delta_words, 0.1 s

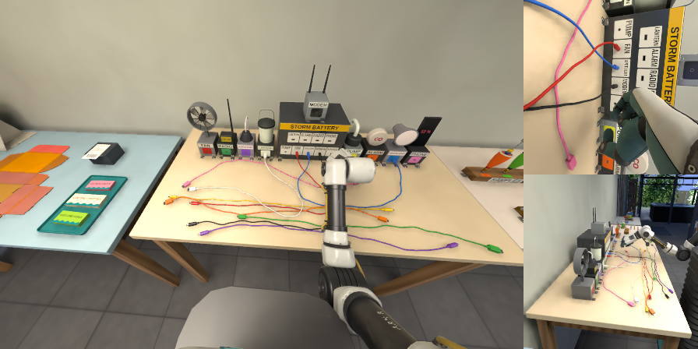R 322 509 502, 59 71 39, -55 0 84, 8, tips 18 30 107, 18 64 108, 6 44 74, -10 40 66, -21 39 60. Base. Camera 582, 0 74 68, 100 1 0

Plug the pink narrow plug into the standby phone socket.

R right 37 down 3 near 13 cw 10 tipright 1 open 1t500500500i500500500m500500500r500500500l500500500 B500500500
